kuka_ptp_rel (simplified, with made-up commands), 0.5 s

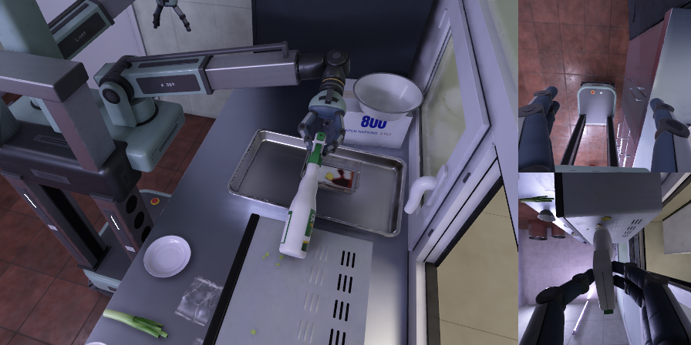R joints 86 101 233 -71 -97 -9, -133 -811 1209, -94 0 -34, 0 -100 0, 18, tips 0 -19 145, 12 15 146, -12 17 146. L joints -26 107 166 0 -108 116, 552 -75 1100, 0 0 -100, 0 -100 0, 126, tips 0 75 145, 12 -74 147, -12 -74 147. Torso joints 658. Camera -733 -853 1776, 64 20 -74, 28 -96 -2

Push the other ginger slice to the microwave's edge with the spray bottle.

R: PTP_REL {A1 -0.07, A2 0.03, A3 -0.1, A4 -0.01, A5 -0.08, A6 -0.01}
R: GRIP(2.9)
